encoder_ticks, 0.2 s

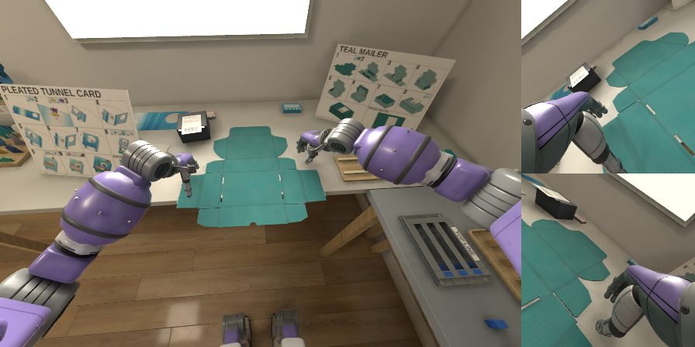R joints 75 49 -70 92 41 -46 37, 584 -199 841, 7 2 -100, 96 25 7, 40, tips 15 19 124, 21 74 126, 4 74 125, -12 75 122. L joints 43 36 -28 111 23 -80 35, 499 203 844, -7 0 -100, -100 -1 7, 96, tips 15 12 123, 21 -106 124, 4 -106 125, -12 -107 122. Torso joints 452. Base. Camera 151 -5 1328, 59 -4 -80, -7 -100 0
2902,2601,1255,3095,2519,1530,2472,40,15,19,124,21,74,126,4,74,125,-12,75,122,2534,2460,1734,3308,2314,1137,2444,96,15,12,123,21,-106,124,4,-106,125,-12,-107,122,452,0,0,2048

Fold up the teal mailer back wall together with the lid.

2902,2601,1255,3095,2519,1530,2472,53,15,11,124,21,83,126,4,83,125,-12,83,122,2530,2454,1727,3322,2301,1132,2451,96,15,12,123,21,-106,124,4,-106,125,-12,-107,122,452,0,0,2048
